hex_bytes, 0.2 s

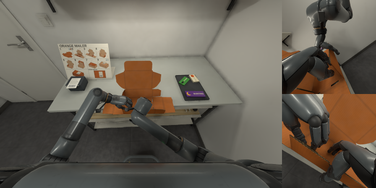R -4 602 331, 0 100 -8, -1 8 100, 80, tips 17 -2 123, 28 94 125, 6 96 124, -17 95 121. L -95 580 328, 37 93 1, -93 37 -3, 15, tips 17 -31 124, 25 -63 125, 6 -62 124, -14 -63 121. Base. Head 0 52. Camera 1444, 0 79 62, 100 0 0

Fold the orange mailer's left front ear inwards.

80080080080080080032980080080080080080080080080080080080074D8376D88637B6779D88800800800800800800800800800800800800800800800800800
